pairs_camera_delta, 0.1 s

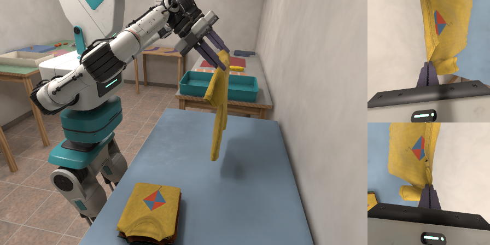R 130 -187 813, 70 69 20, 68 -56 -47, 3. L 183 -310 1023, 70 68 20, -68 56 48, 2. Base. Camera 691, 3 -87 -49

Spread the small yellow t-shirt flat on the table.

R: position x=+21 y=+9 z=+0 rotation rx=-0.3 ry=+0.5 rz=-0.8 grip=-2 | L: position x=+21 y=+9 z=+0 rotation rx=-0.2 ry=+0.5 rz=-0.8 grip=-2 | base forward=+0 left=+0 turn_left=+0.0
